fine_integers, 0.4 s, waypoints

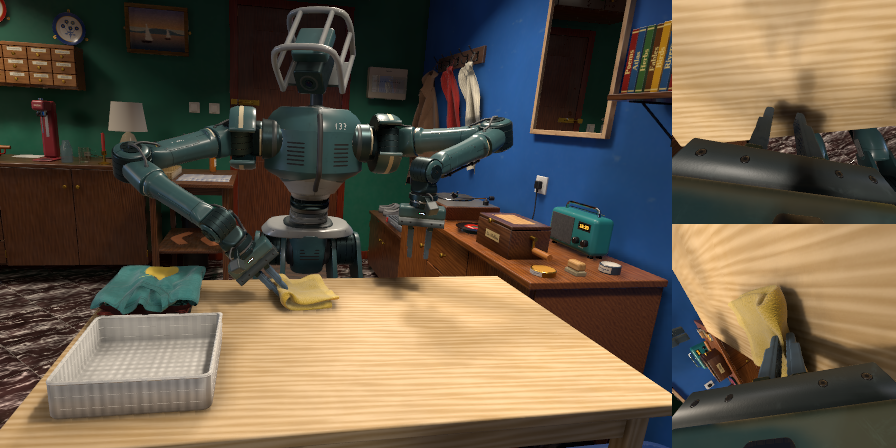R 400 -113 831, -5 66 -75, 7 -74 -67, 8. L 369 231 908, -1 0 -100, -34 -94 0, 29. Base. Camera 1381 -162 1229, -96 17 -23, 16 99 5
39990,-11277,83082,-24097,-1125,325,830,36888,23135,90804,30951,-5355,-86,2930,0,0,0

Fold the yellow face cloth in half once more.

39885,-10926,83418,-24209,-1137,313,3830,36878,23133,90794,30940,-5447,-87,2930,-1,2,0
